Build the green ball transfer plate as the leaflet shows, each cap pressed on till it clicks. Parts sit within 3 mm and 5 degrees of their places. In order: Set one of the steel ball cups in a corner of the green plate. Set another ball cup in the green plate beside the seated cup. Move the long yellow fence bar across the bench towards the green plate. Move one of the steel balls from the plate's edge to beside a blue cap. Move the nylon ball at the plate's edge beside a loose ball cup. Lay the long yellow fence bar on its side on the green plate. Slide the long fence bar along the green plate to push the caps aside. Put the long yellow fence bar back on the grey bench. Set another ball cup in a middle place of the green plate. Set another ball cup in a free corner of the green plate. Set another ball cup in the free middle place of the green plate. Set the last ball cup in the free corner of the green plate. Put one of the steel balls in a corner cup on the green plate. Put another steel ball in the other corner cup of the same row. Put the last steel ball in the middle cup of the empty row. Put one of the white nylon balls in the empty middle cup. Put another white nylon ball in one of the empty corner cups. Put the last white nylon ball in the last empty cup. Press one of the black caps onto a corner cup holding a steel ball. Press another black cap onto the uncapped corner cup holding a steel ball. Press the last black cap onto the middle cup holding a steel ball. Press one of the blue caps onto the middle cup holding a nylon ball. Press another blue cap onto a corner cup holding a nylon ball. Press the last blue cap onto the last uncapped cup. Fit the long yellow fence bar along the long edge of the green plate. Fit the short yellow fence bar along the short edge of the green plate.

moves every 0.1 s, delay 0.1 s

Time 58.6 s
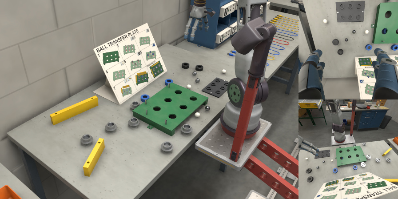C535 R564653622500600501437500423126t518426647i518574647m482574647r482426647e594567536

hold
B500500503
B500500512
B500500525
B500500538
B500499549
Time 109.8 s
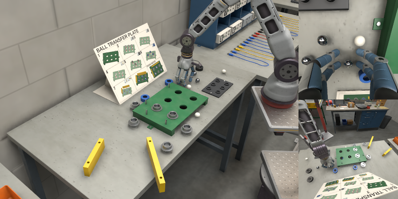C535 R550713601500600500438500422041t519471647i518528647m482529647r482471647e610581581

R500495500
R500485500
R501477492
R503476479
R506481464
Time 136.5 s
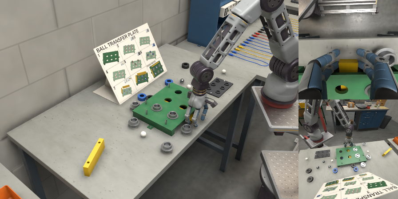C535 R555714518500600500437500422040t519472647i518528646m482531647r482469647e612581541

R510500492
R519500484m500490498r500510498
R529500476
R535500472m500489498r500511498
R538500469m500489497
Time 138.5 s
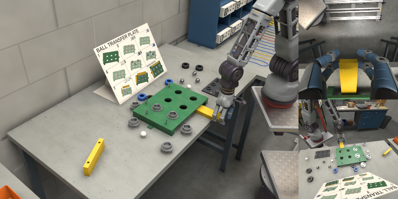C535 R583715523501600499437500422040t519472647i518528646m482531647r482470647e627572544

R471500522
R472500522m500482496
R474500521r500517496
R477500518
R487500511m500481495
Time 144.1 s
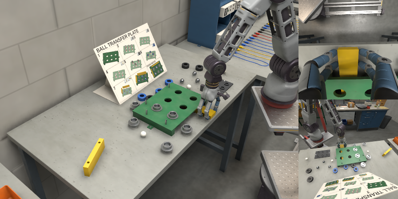C535 R571714532501600499437500422051t519467646i518533647m482534647r482467647e621574549

Ri500495500m500495500r500505500
Rt500506499i500491498m500491498r500510498
Rt500521493i500469489m500469489r500531489
Rt500534485i500452475m500452475r500548475
Rt500538482i500447470m500448470r500553469
R505500496i500448471
R514499488r500551471
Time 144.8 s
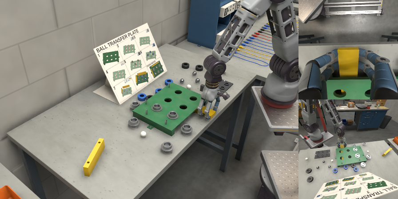C535 R572715532501600499437500422043t519471645i518530646m482530646r482471646e621574548

R526499479
R536499472
R541499467
R543499466
R543500466
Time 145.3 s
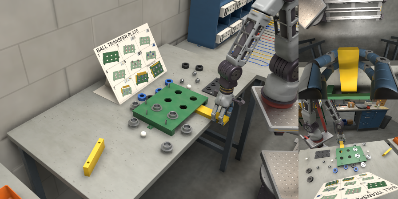C535 R589715517500600500437500422043t519471645i518530646m482530646r482471646e631571542

R543499466
R539499469
R532499474
R521493483
R510481492498501501500
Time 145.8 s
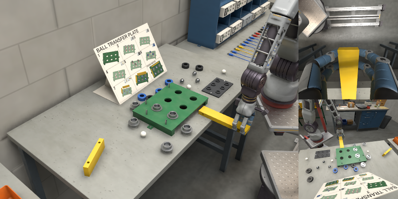C535 R607714503501600500437500422043t519472645i518530646m482530646r482471646e640570537

R501466498496502503500
R499452499494503505500
R497444497493504507500
R495441494492506508500
R491443490491506510500
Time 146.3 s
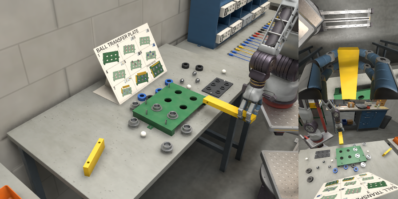C535 R606690501491599489433486427043t519472645i518530646m482530646r482471646e660563557

R488445485490507511500
R482451478489507512500
R477458471489508513500
R471468465489508514500
R467479460489507514500
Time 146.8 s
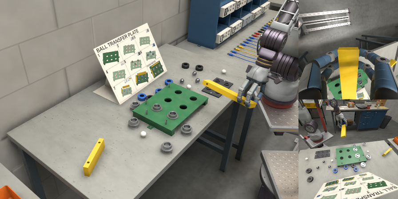C535 R596666489468591473430458442043t519472645i518530646m482530646r482471646e669563567

R464490456490507513500
R464496455491506512500
R462500456493505511500
R460501458493505511500
R458502459493506511500
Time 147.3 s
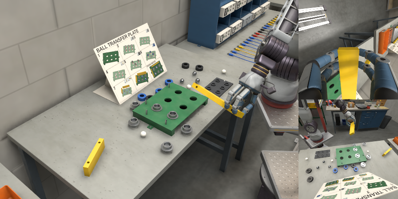C535 R576663467448578465435437457043t519472645i518530646m482530646r482471646e657564551

R457502461493506511500
R454502463494505512500
R452501466495505512500
R451501468495506512500
R450501469494506513500
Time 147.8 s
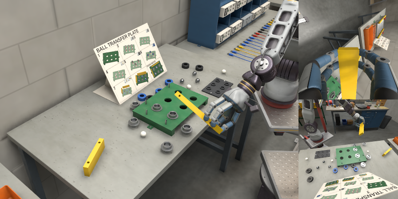C535 R552664448431562463444422471043t519472645i518530646m482530646r482471646e642570532

R448503471494506514500
R447506472494507514500
R449513474494507516500
R453524476494508517500
R459535479495508518500
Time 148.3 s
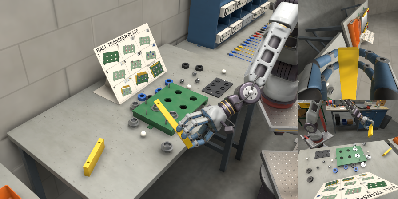C535 R526668434414539467463408487043t519472645i518530646m482530646r482471646e626585512

R466545482495508518500
R474553487496507517500
R481559491496507516500
R488560495497506515500
R494560497498506513500
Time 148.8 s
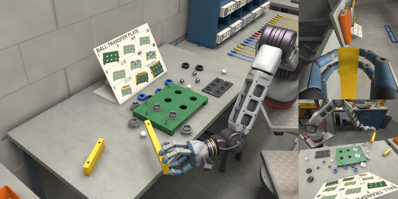C535 R513693427404512476488401498043t519472645i518530646m482530646r482471646e611615491

R497553499499505511500
R499543500499503507500
R500527501500501504500
R501511500
hold
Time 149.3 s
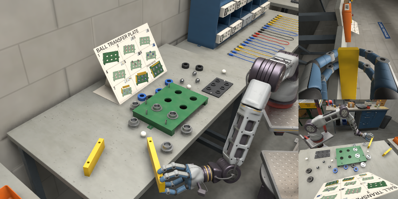C535 R512712427402500481500400500043t519471645i518530646m482530646r482471646e606635483

R500500500
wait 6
Rt500519494i500470490m500470490r500529490
Rt500499500i500499500m500499500r500501500
Ri500500501m500500501r500500501
Ri500501500m500501500r500501500
Rt500501500r500501500
Rt500500499i500500499m500500499r500500499
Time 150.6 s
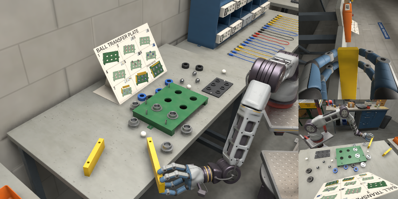C535 R512712427402501481500400500048t519469646i518532647m482532647r482468647e606634483

Rt500496500i500504500m500504500r500496500
Rt500491500i500509500m500509500r500491499
Rt500488501i500510501m500511501r500488500
Rt500493501i500507500m500507500r500492500
Ri500503500r500497500
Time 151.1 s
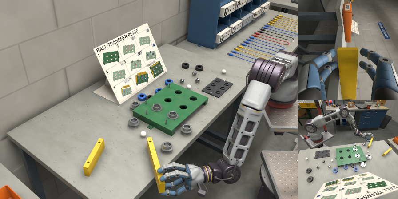C535 R512712427402500480500400500066t519458646i518540647m482540647r482459646e606634483

hold
hold
hold
R511500502t499504500i500496500m500496500r500504500
R521498504t499507500i500493500m500493500r500507500
R524489504500500497500t500510500i500490500m500494500r500510500
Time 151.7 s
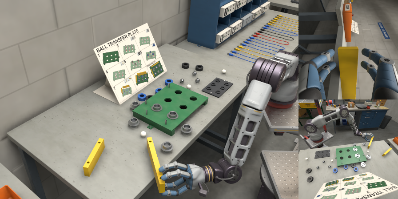C535 R517711428402501480499400500062t518461647i518539646m482539646r482460646e608633482

R518477505501499494500t500505500i500495500m500495500r500505500
R512460503502497490500t500505500i500495500m500495500r500505500
R506449502503496487500t500504499i500494499m500493499r500506499
R503442502504496484500t500516496i500478494m500478495r500522495
R504444503505496482500t500501500i500499500m500499500r500501500
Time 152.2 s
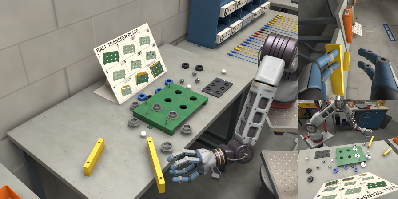C535 R522692429405519476482402495040t518472646i518527645m482528645r482472645e617607493

R507449504505495481500t500497501
R509456505505495481500
R511465506506495482500r500495501
R513472506506495482500
R515482507506495483500
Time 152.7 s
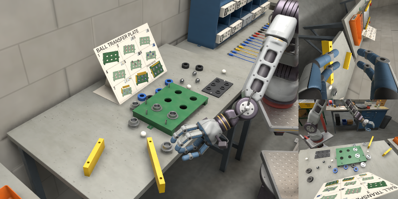C535 R528672432418550472452414483046t518469647i518531646m482531646r482469646e626586510

R518488508506495483500
R527495512507495484500
R536497517507495484500
R542499521508495483500
R544499523508495482500
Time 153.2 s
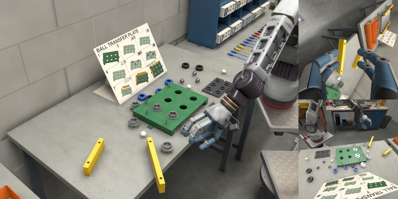C535 R543669439439574473433433470046t518469647i518531646m482531646r482469646e633578521

R546500522509495482500
R546500522509495482500
R541501522510495482500
R534501522510495483500
R514501522509494485500
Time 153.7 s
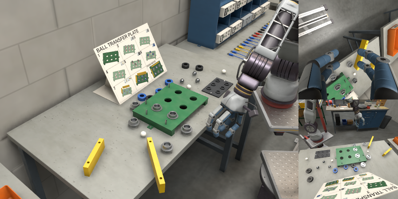C535 R565669450465592481420460455046t518469647i518531646m482532646r482469646e640572529

R493500523507493488500
R469501523506493491500
R454501521505493494500
R445502520504494495500
R445501520503494495500
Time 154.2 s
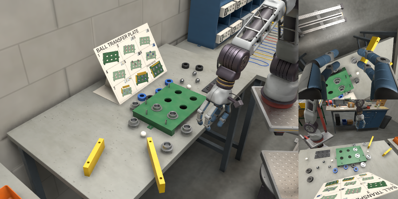C535 R550669461482597486422477442046t518469647i518531646m482532646r482469646e628576529

R445501520504494495500
R445502519504493496500
R450513517505492495500
R457526515506491494500
R470542510506491494500
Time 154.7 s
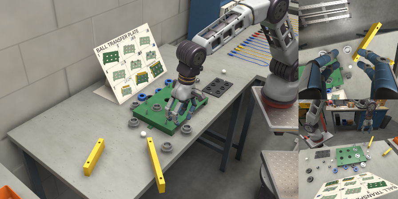C535 R525674471493599493429490431046t518469647i518531646m482532646r482469646e606590525

R482551506505492496500
R491555502504493497500
R496554501504495498500
R499546501503497498500
R500535500501498499500
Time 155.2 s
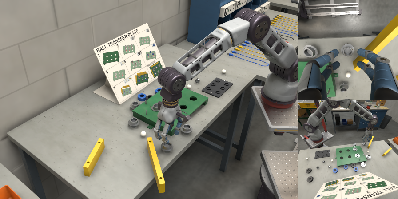C535 R519700473500600500436500423046t518469647i518531646m482532646r482469646e595604519

R500520500
hold
hold
hold
hold
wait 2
